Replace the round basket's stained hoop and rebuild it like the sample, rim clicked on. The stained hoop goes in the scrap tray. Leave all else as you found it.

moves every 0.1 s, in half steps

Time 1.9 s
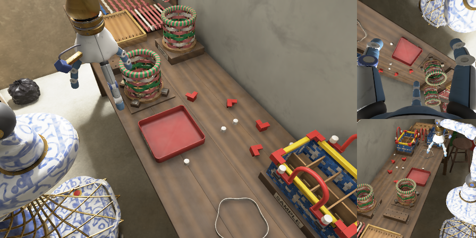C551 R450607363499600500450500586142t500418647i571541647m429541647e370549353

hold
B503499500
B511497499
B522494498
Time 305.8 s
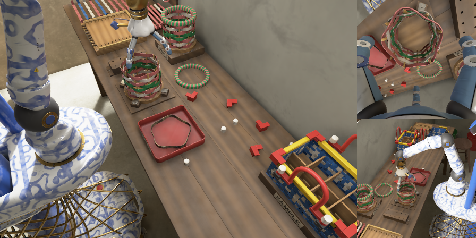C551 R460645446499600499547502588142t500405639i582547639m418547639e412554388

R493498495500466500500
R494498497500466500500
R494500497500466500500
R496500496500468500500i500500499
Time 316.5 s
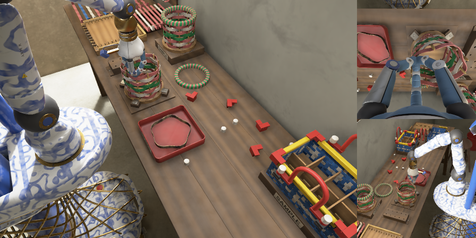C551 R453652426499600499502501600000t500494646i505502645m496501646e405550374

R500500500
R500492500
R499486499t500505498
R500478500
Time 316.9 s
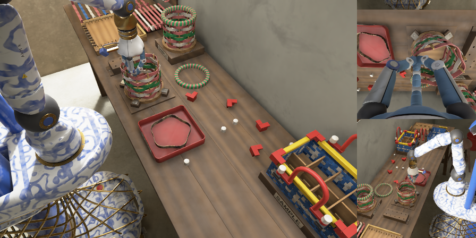C551 R453650426499600499502501600000t500494646i506502647m496503647e404550373

R504474507t500500501i497499498m503498498
R506478522t500466508i526516506m473515506
R510486544t500428500i556534502m436536499
R518492570t500423493i569541493m425543489
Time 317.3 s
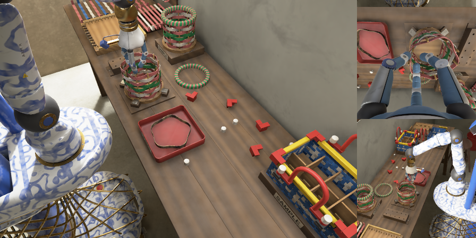C551 R454645431499600499502501600047t500463654i525514653m475514653e405550375

R521498578500498500500t500444486i558534485
R517502563t500471487
R509500537t500486492
R503500516
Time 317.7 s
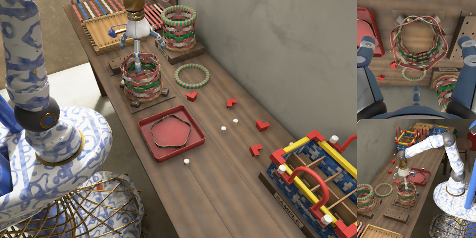C551 R458645444499600498501502600142t500405639i581547639m419547639e412553385

Rm498501499
R500500500
Rt500502501
Rt500502501
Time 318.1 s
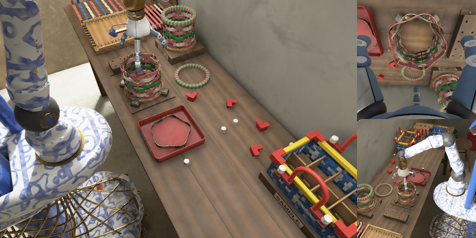C551 R458645445499600499501501600142t500403638i583548638m417548638e412553385

R508500503500502500500
R528500510500506500500
R551500521500510500500e524518535
R575500532500514500500
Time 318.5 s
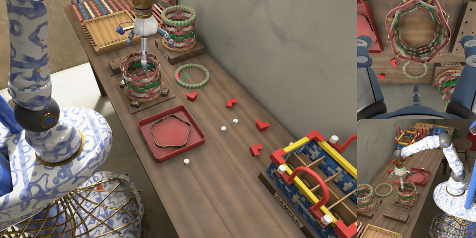C551 R466645448499600499507501600142t500404638i583548638m417548638e415555389

R590500540501516499500
R598500540501518499500
R597500542501518499500
R595500543501518499500
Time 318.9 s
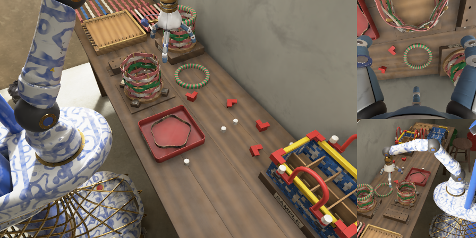C551 R487645458498600499520501598142t500404638i583548638m417548638e428566401

R596506540501518499500
R594518539501518499500
R578540532501516499500
R551572521500510497500
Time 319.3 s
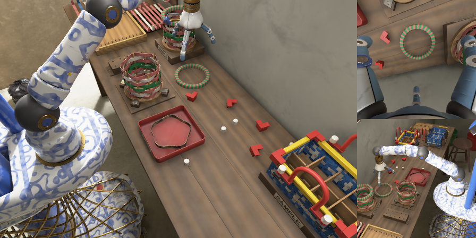C551 R505652465498600499532502595142t500404638i583548638m417548638e444585412

R526594511500504497500
R510602505501502499500
R501592501
R499566499
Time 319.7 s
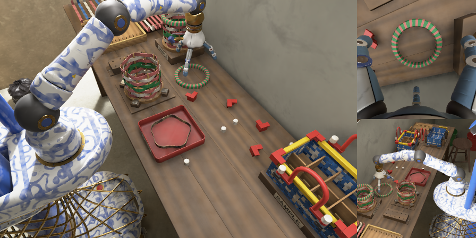C551 R507673466499600499533502594142t500404638i583548638m417548638e447592415

R499540499
R500516500
hold
hold
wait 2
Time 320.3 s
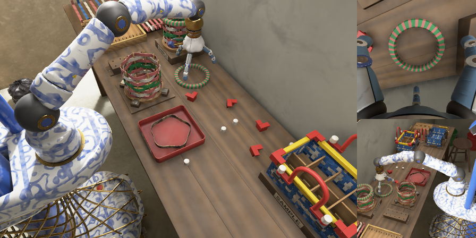C551 R507676466499600499533501594142t500404638i583548638m417548638e448593415

R499520499
R499540499
R500552500
R500554500
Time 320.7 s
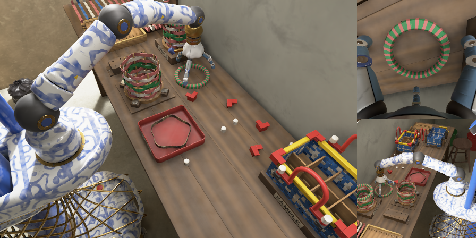C551 R507685466499600499533501594142t500404638i583548638m417548638e449596416

R500544500
R499530499
R500512500
R500502500
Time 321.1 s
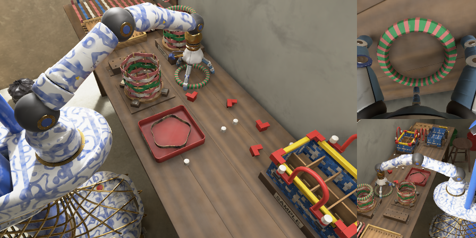C551 R507691466499600499533501594142t500404638i583548638m417548638e450599417

hold
Rt500504503i498499502m502499502
Rt500509506i493496506m507496506
Rt500513508i489494508m510494508
Rt500512506i488493507m511494507
Rt500510503i488493504m512493504
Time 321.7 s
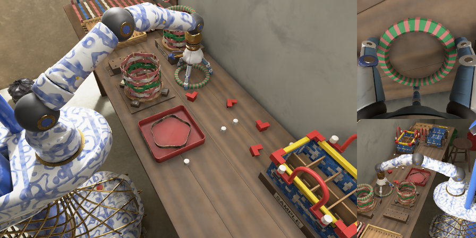C551 R507690466499600499533501594142t500414645i576544644m423544643e450599417

Rt500500499i495497502m507496503
Rt500507502i485491506m516491506
Rt500516505i474485509m526485509
Rt500520506i471484509m529484509
Ri472485508m528485508
hold
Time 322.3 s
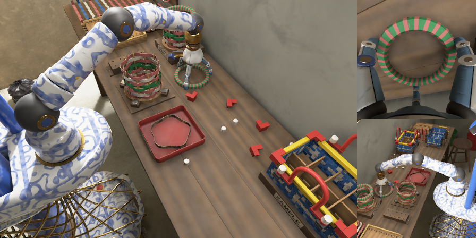C551 R507690466499600500533501594142t500415644i575542644m425542644e449598417

hold
R500486500
R500468500
R500442500
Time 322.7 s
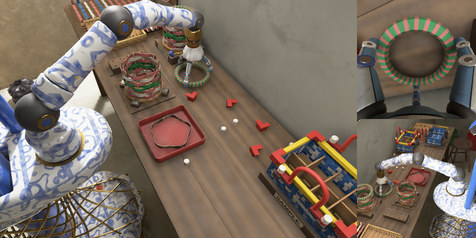C551 R507685466499600499533501594142t500415644i575542644m425542644e449597416

R499420499
R499406499
R499398499
R499398499
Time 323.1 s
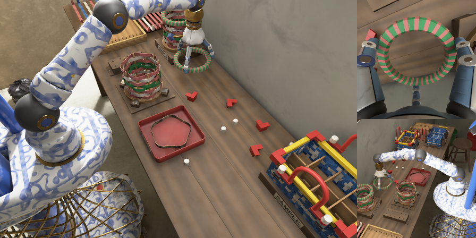C551 R507664466499600499533501594142t500415644i575542644m425542644e447590414

R494400497
R474412489
R450428478m526485508e452432479
R428456468
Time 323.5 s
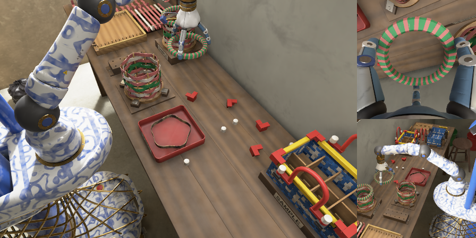C551 R499647463499600500533500594142t500415644i574542644m425542644e440580410

R413484463
R407496460
R406498458
R406500458500500503500
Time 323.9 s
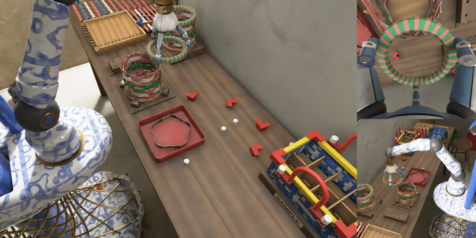C551 R481646455500600500533500594142t500415644i574542644m425542644e425563400

R407500460
R409500461
R414500464
R434500471
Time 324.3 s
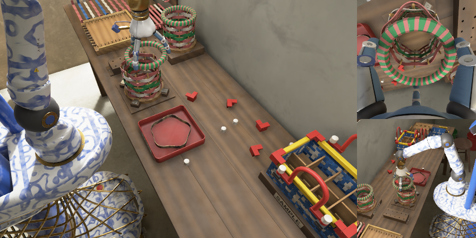C551 R459646445499600500533500594142t500415644i574542644m425542644e412554388

R454498479
R478500490
Rt500520506i474484508
hold
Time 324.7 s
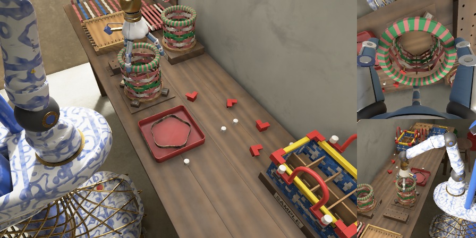C551 R455646443499600500533501594142t500415644i574542644m425542644e409552384

R500498500499500501500
hold
hold
R500516500
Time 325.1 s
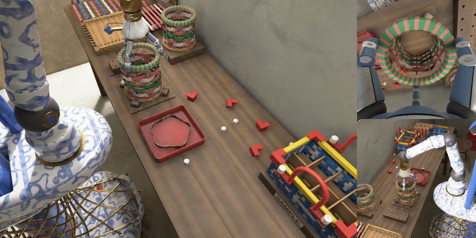C551 R455646443498600499533501594142t500415644i575542644m425542644e409553384

R499530501
R499528501
R500520500501500499500
R500516500
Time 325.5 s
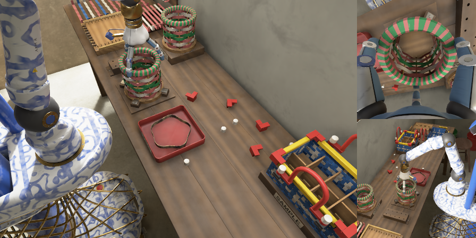C551 R455652444499600500533501594142t500415644i575542644m425542644e410553386

R500514500
R500508500
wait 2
R500504500t500510503i487493505m512492505
Rt500501500i500500501m500500501
Rt500499499i501500499m499501499
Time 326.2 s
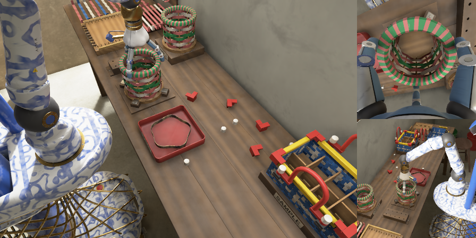C551 R455653444499600500533501594142t500414644i575543644m424543644e411553387

Rt500499499i501501499m499501499
Rt500498499i501501499m499501499
Rt500498499i502501499m499501499
Rt500498499m499501499
hold
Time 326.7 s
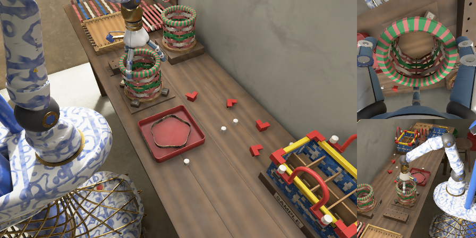C551 R455654444499600500533501594142t500411642i578544642m422544642e411554387

R500494500t500499499i499500500
R500486500t500499500i499500500m501500501
R500480500t500506504i493497504m505498503
R499480499t500512505i489495504m509495505
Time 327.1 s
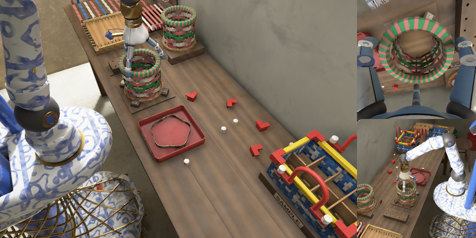C551 R455651444499600500533501594142t500412643i575543644m424544643e410553386

R499482499499500499500m511494504
R499484499t500509502i491495502m509495503
R500488500t500504501m507496501
Ri496497500m505497500
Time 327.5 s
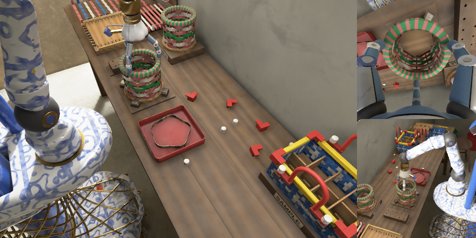C551 R455648443500600499533501594135t500424647i565538647m434538647e409553384

Rt500503500
Rt500504502i488493502m513493502
Rt500522504i467481501m533481501
Rt500501500i502501500m498501500
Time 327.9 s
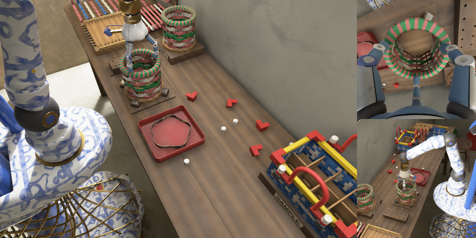C551 R455648443499600499533501594098t500435650i546527649m454527649e409553384

Ri510506498
R500502500
R500508500t500496498m491505498
R500512500
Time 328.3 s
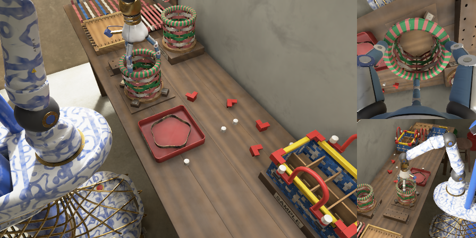C551 R455649443499600499533501594129t500427647i563536647m437536647e409553385

R500514500
R500516500
R500520500
R500526500
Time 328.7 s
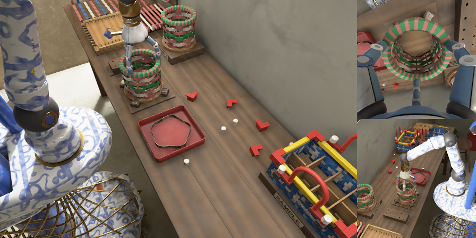C551 R455650443501600500533500594131t500427646i564537646m437536646e409553385

R500530500
R501530499i499499501
R503530500
hold
Ri498499502
Rt500502501
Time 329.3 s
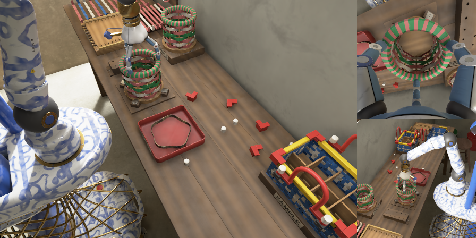C551 R455650443501600500533499594132t500426646i564537646m437537646e409553385

R501522499
R501510499
R503494500t500496501i502501501m494503501
R500476500t500490500i509505500m488506499
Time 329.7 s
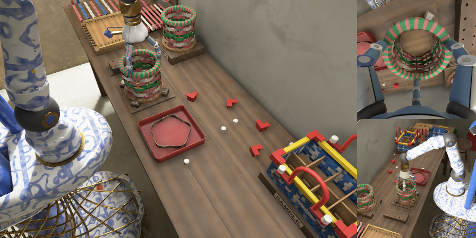C551 R455648443500600499533501594135t500425647i565537647m434539647e409553385

R499458499t500484495i515509495m486508495
R499448499500500500500t500482491i516509491m486508491
R501450499
R500456500t500492495
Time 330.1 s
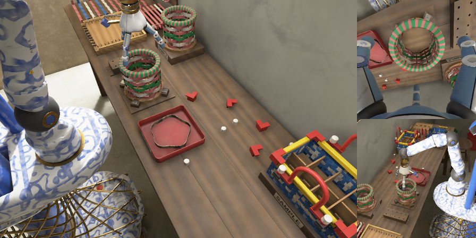C551 R455638443500600500533501594142t500406639i581547640m419547639e407552382

R500468500500500500500i503502497
hold
hold
hold
hold
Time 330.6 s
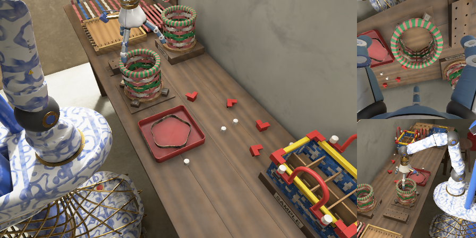C551 R455635443500600500533500594142t500404638i583548638m417548638e407551381

R500512500t500507505i495497504m504498503
R500526500t500513508i490494507m509495507
R500532500t500513508i490494507m509495507
R500534500t500511505i490494506m509495507
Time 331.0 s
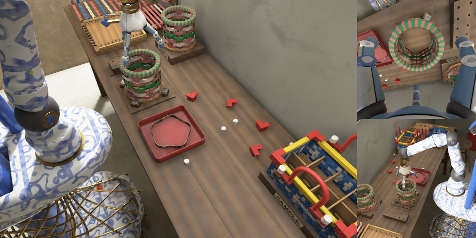C551 R455640443500600500533501594142t500414644i576544643m423544643e408552382

R500534500t500507502i491495503m510494504
R500532500t500506501i492495502m511494502
R500524500t500504500i494497501m509495501
R500518500t500504500i496498500m504498500
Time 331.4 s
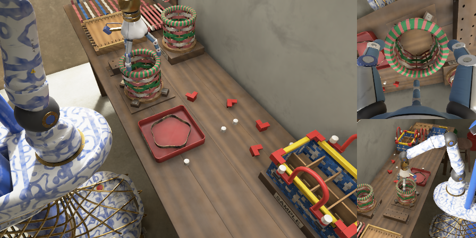C551 R455646443500600499533501594136t500423647i566538647m436537647e409552384

Rt500503501i493496501m506496501
Rt500513504i475486502m523486502
R501500499t500502500i500500499m500500499
Rt500509501i490494502m510495502
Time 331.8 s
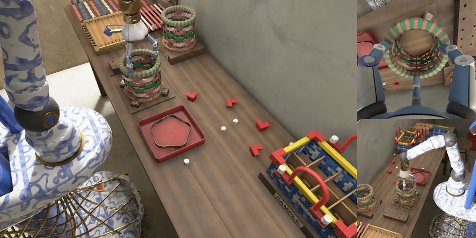C551 R455647443500600500533500594108t500432649i551529649m449529649e409552384

R500500500t500495497i513507498m487507498
hold
hold
R500506500
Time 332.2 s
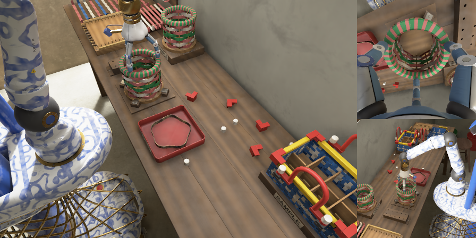C551 R455647443500600500533500594128t500427647i562535647m438535647e409552384

R500514500
R500516500
R500514500
R500520500499500501500m500501500
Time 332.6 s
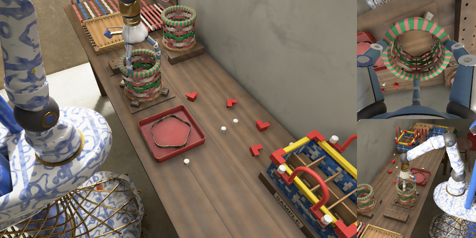C551 R455649443501600500533500594131t500427646i564536646m436536646e409553385

R500526500
R500530500
R501534499t500501501i499500501
R503536500
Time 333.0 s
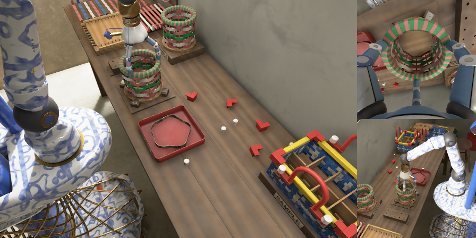C551 R454650443501600500533499594132t500426646i564537646m436537646e409553385

Ri498499501m501500501
Rt500502501
Rt500502502
Ri497499502m501500502
R501530499t500503502
R501526499
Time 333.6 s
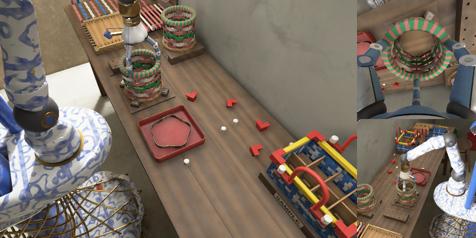C551 R454650443501600499533500594132t500426647i564537646m437537646e410553385

R501522499
R501518501i497498502m501500501
R501514501
R501510499t500503500i495497501m504498501
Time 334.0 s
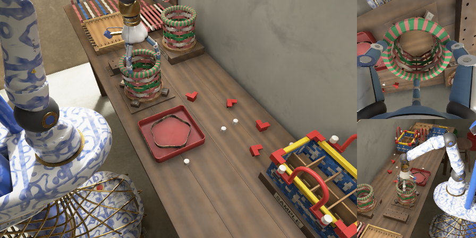C551 R455650443501600499533500594131t500427647i564537647m437536647e409553385

R501506499t500506501i491495502m508495502
R501502499
hold
hold
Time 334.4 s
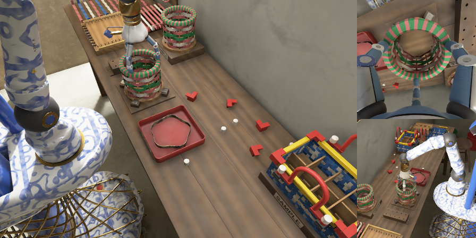C551 R455649443500600499533501594125t500429648i562536647m440534648e409553385

Rt500505501m506497501
Ri492495502m507497501
Rt500502500i496498501m503499500
R500502500t500500499i498499500m501500500
R500498500t500499499i499500500m499500500
R500492500t500497500m498501500
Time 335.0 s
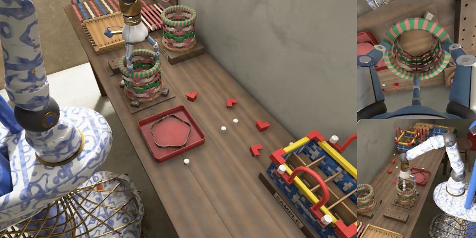C551 R455649443500600499533501594120t500432647i559534648m442534648e410553384

R500490500t500495500i504502499m495503499
Ri504502499
Rt500498499
hold
